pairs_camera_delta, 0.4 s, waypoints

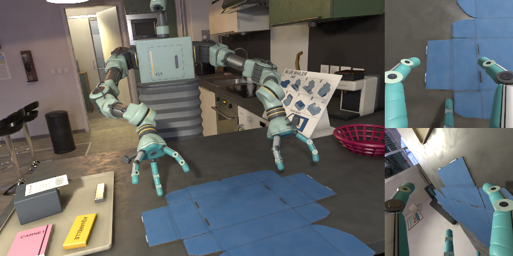R -89 147 763, 32 78 -54, 75 15 65, 142, tips 0 -80 147, 69 40 146, -69 40 147. L 313 111 850, 22 95 -23, -73 0 -68, 124, tips 0 70 147, 60 -35 146, -61 -35 147. Base. Camera 451, -9 -95 -30

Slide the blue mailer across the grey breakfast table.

R: position x=+1 y=+17 z=+5 rotation rx=-0.1 ry=+0.0 rz=+0.0 thumb thumb_x=+0 thumb_y=+0 thumb_z=+0 index index_x=+0 index_y=+0 index_z=+0 middle middle_x=+0 middle_y=+0 middle_z=+0 | L: position x=+1 y=+17 z=+6 grip=+1 thumb thumb_x=+0 thumb_y=+0 thumb_z=+0 index index_x=+0 index_y=+0 index_z=+0 middle middle_x=+0 middle_y=+0 middle_z=+0
